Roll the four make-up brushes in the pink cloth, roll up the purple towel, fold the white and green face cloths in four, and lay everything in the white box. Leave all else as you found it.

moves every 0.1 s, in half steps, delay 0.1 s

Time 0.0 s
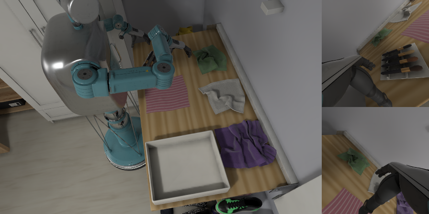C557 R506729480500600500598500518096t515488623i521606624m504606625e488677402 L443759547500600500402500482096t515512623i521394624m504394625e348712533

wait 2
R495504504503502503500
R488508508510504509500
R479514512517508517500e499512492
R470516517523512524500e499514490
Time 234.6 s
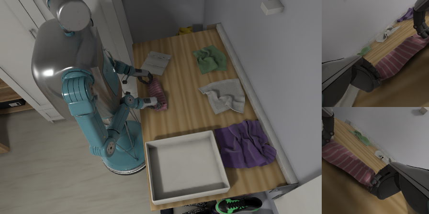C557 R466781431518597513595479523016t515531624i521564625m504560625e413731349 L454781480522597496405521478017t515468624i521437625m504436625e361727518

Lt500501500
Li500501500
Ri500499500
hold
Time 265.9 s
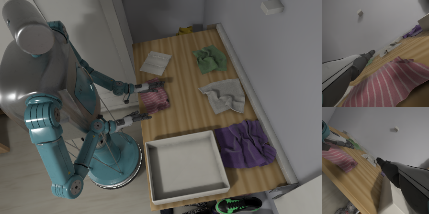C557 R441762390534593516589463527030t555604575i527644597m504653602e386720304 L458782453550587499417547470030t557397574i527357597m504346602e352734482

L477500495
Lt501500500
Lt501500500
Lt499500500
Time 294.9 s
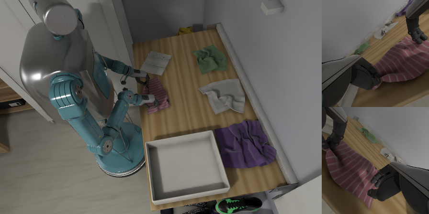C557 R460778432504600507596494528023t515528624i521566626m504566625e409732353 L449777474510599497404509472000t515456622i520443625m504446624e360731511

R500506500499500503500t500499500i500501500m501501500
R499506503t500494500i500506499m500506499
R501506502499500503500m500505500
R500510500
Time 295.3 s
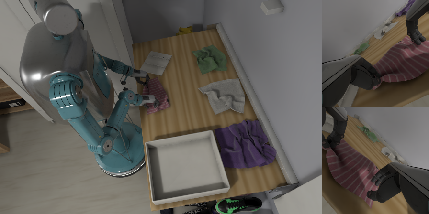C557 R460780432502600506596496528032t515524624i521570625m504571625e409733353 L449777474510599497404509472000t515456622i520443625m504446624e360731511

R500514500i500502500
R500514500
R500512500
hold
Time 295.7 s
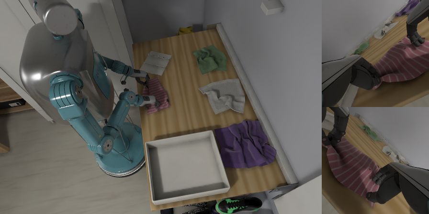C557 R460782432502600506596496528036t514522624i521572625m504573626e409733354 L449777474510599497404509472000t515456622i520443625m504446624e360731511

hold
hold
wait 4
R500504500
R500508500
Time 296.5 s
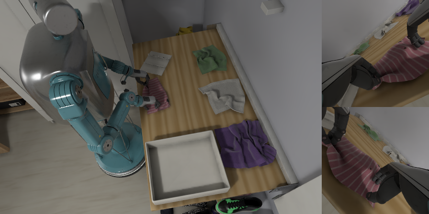C557 R460783432502600506596496528036t514522624i521572625m504573626e409733354 L449777474510599497404509472000t515456622i520443625m504446624e360731511

R500510500
R500510500
R500512500t501499500
R500510500
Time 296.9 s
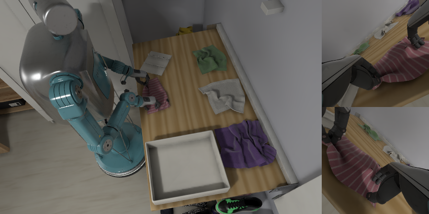C557 R460784432502600506596496528036t514521624i521572625m504573626e409733354 L449777474510599497404509472000t515456622i520443625m504446624e360731511

R499508498
Rt502500500
hold
R497506499
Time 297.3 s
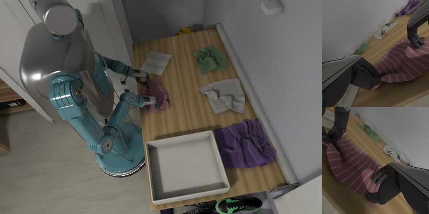C557 R460784432502600506596497528036t514521624i521572625m504572626e409733354 L449777474510599497404509472000t515456622i520443625m504446624e360731511

Rt503500501
hold
Rm500500499
hold
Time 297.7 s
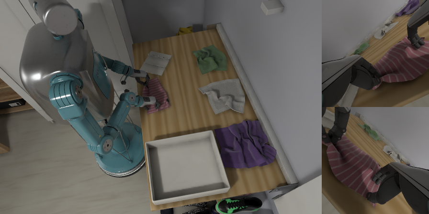C557 R460784432502600506596496528036t515522624i521572625m504573626e409733354 L449777474510599497404509472000t515456622i520443625m504446624e360731511

hold
hold
R500508500499502503500
R500506500499502504500t503498500
R500506500499500503500
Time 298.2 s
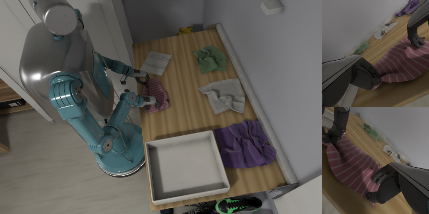C557 R460784432500600506596498528036t515522624i521572625m504572625e409733354 L449777474510599497404509472000t515456622i520443625m504446624e360731511

hold
R498506501t502499501m500500501
R498508501
Rt500502500i500499500
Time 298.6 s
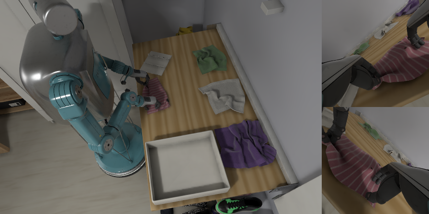C557 R461784432500600505596499528036t516521625i521572625m504572625e410733354 L449777474510599497404509472000t515456622i520443625m504446624e360731511

Rt500508499i500495500m500498500
Rt500506499i500496500m500499500
Rt500504499i500498500
Ri500499500m500499500
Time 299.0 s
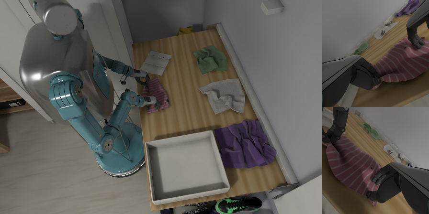C557 R461784432500600505596498528029t516526624i521569625m504571625e409733354 L449777474510599497404509472000t515456622i520443625m504446624e360731511

Rt499500500
Ri499500500
Rt499499500i500501500
R500508500t499500501i500500501m500498501
R502508499t500502500i500498500m500500501
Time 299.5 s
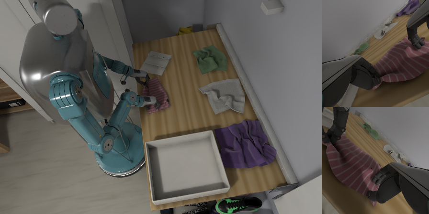C557 R461784433500600506596498528029t515525624i521569626m504569625e409733355 L449777474510599497404509472000t515456622i520443625m504446624e360731511

R502508499500500500500t500509499i500493499m500498500
R502508499t501517496i500488497m500495499
R502508499t501518495i500488496m500494498
R502508499t501514496i500491497m500494499
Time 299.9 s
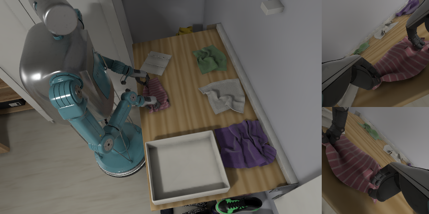C557 R462784433501600506596498528008t516539621i521558623m504565624e410733355 L449777474510599497404509472000t515456622i520443625m504446624e360731511

Ri500495499
R500506500t500503500i500497500
R500508500t500501500i500498500
Rt500499501i500499500
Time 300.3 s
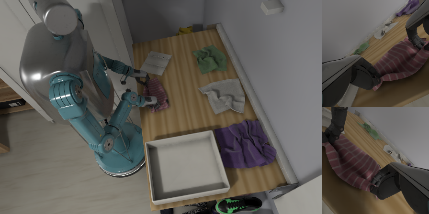C557 R462784433501600506596497528001t516542621i521556623m504560622e410733355 L449777474510599497404509472000t515456622i520443625m504446624e360731511

R497508499t500497502i500501501m500501502
Rt499495502i500502501m500502502
Rt499494502
Ri500502501m500502502
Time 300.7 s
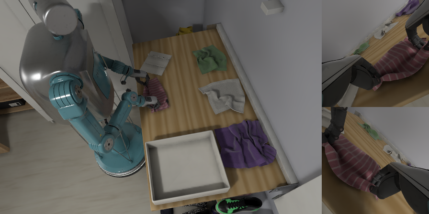C557 R462784433501600506596497528003t516541622i521557624m504560623e410733355 L449777474510599497404509472000t515456622i520443625m504446624e360731511

Rt499494502
Rt499494502i500502501
hold
Rt499494502
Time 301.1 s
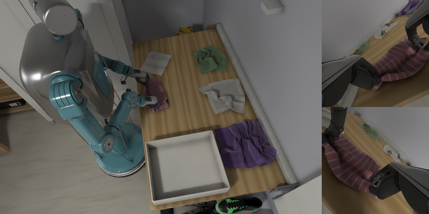C557 R462784433501600506596497528004t516539622i521557624m504560623e410733355 L449777474510599497404509472000t515456622i520443625m504446624e360731511

R495510498500500500500
R495508498499500498500i500503501
R495506498499500496500t500499502i500498501m500498502
R497504497501500496500
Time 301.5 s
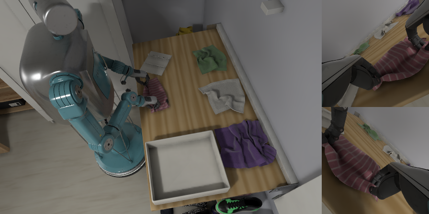C557 R462784433503600506596495528005t516539623i521558626m504560625e409733355 L449777474510599497404509472000t515456622i520443625m504446624e360731511

R497506497t500500501i500495500m500497501
R497506497t500502501i500494500m500495500
Rt499503501i500494500m500495500
Ri500494499m500495500
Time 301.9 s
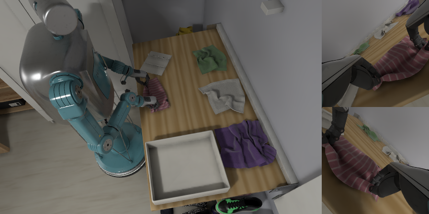C557 R462784433504600507596494528000t515541625i521555627m504554625e409733354 L449777474510599497404509472000t515456622i520443625m504446624e360731511

R499506498t500505500i500492498m500495500
Rt500502500i500495499m500495500
Rt500501499m500494499
Rt500506498i499492498m500498499
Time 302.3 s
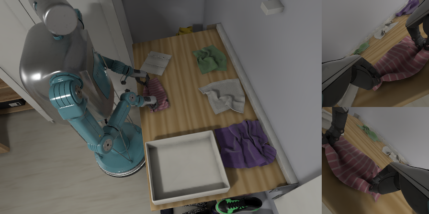C557 R462783433504600507596494528000t516540626i522554627m504551626e409733354 L449777474510599497404509472000t515456622i520443625m504446624e360731511

Rt501514495i498488496m500496497
R497506497t502522492i498484493m500494496
R499502498t502523491i497482493 L502498499
R502496499 L503498501
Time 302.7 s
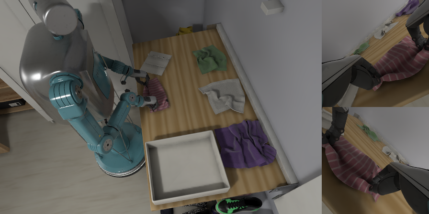C557 R462783433504600507596494528000t515542625i526551626m503550625e409733354 L449777474510599497404509472000t515456622i520443625m504446624e360731511

R504488501t502523491m501493497 L505496502
R504480501i493488495 L505494502
R507478502 L507492502
R509480501 L507490502
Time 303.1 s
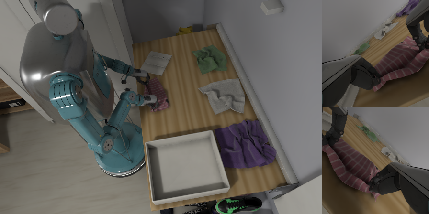C557 R463780433504600507596494528000t515542625i527548625m503551626e410733354 L450776475510599497404509472000t515456622i520443625m504446624e361731511

R509480501 L508490504
R510480503 L510488503
R511480502 L510488505
R514480503499500498500 L510488505
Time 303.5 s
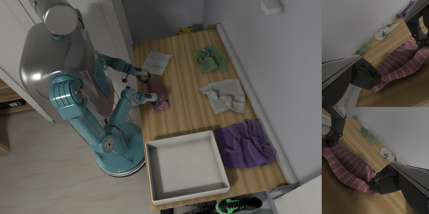C557 R465776433504600507596494528000t515542625i527548625m503551626e411733355 L452774475510599497404509472000t515456622i520443625m504446624e362732511

R514480503 L510488505500498500500
R514482503 L511486502
R516484503501498497500 L512484504
R517484505 L512482504
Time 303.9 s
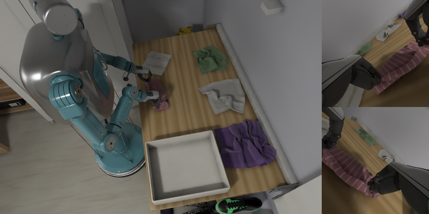C557 R468772434506600507596493528000t515542625i527548625m503551626e414732356 L455770476510599497405509471000t515456622i520443625m504446624e364732511

R518484504 L514482503500498500500
R518484504 L514482503
R517488505499500498500 L512486504
R512492504 L510488503
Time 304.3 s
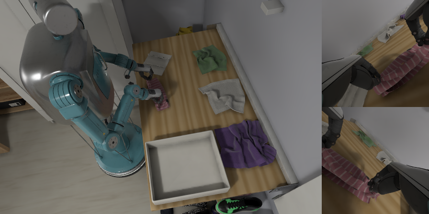C557 R472769435506600507595492529000t515542625i527548625m503551626e416732357 L457767477510599497405509471000t515456622i520443625m504446624e367732511

R505496502
hold
L500500500
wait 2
R504494501501500497500 L505494502
R510488503502500495500 L512488504501498497500
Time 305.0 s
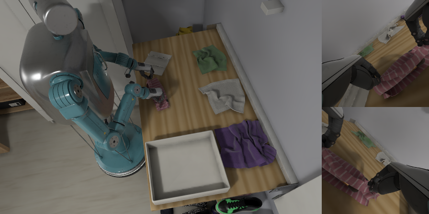C557 R473768435507600507595491529000t515542625i527548625m503551626e417732358 L458766478510599497405509471000t515456622i520443625m504446624e368733511

R518480504504500492500 L519482506502498493500e515500505
R524476506503500490500 L524478506503498490500
R526474508503500490500e519494500 L526476508503500490500
R526476508503500490500 L529476509503500490500
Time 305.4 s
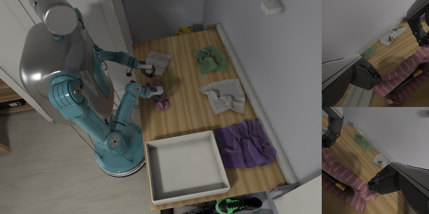C557 R477764437512599509595486528000t515542625i527548625m503551626e419731358 L462762479515599499406514470000t515456622i520443625m504446624e371733511

R525480506503500490500 L529480509504500492500
R526482508504500492500 L529484509504498492500
R528486507504500492500 L529486509504498492500
R528490507502500493500 L529490509502500493500
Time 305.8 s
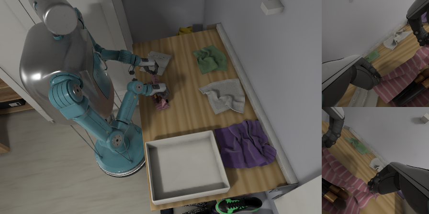C557 R482760438518598511594479528000t515542625i527548625m503551626e422731359 L468758481521598502407520469000t515456622i520443625m504446624e375733511

R528494507502500493500 L529494509502500493500
R529496509502500495500 L529498509
R531500508502500495500 L531500508501500496500
R531500508 L533500509501500496500
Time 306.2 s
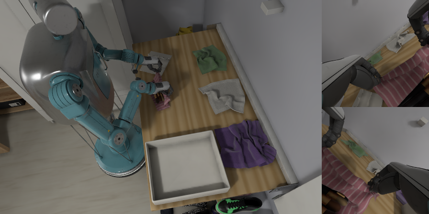C557 R488759440522597513593475528000t515542625i527548625m503551626e425730361 L474757483525597503408524470000t515456622i520443625m504446624e379733511

R531500508501500496500 L531500510502500495500
R529502509501500496500 L531502508502500495500
R531502508502500495500 L531504508501500496500
R531504508 L533504509501500496500
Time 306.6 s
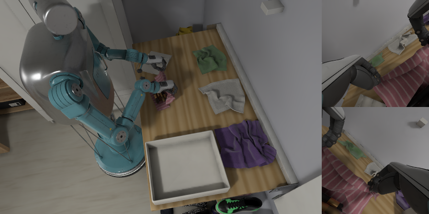C557 R495759442525596513592472528000t515542625i527548625m503551626e427729364 L481757485528596504409528470000t515456622i520443625m504446624e383733511

R531506510501502497500 L534506511
R533506509501502497500 L533508509501500497500e525496506
R533508509501500497500 L533510509
R533510509 L533512509501500497500
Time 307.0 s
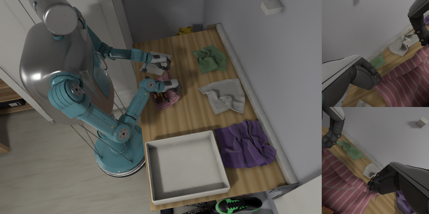C557 R502760444527595514592470527000t515542625i527548625m503551626e430728367 L488759487530595505409530470000t515456622i520443625m504446624e388732511

R526508508501500497500 L528510507
R519506506e515492505 L519508506
R510504503e511494502 L510504503
Re504498501
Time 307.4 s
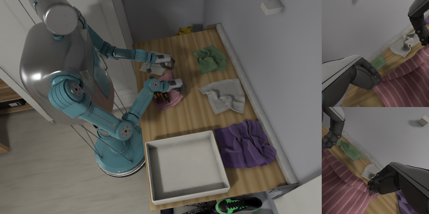C557 R507762445528595515591469527000t515542625i527548625m503551626e433727369 L493761488531595505410531470000t515456622i520443625m504446624e391731511

R499502498
hold
L500500500
hold
